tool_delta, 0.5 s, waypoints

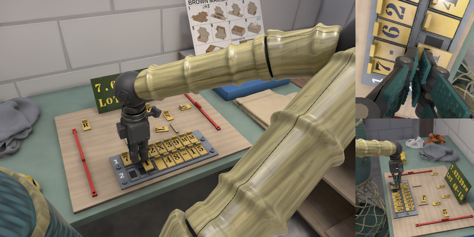R -104 563 547, 1 100 0, 44 0 -90, 5. Base. Camera 632, 1 61 79, 100 -2 0

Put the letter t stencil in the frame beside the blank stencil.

R512499511500500499495 B500500500
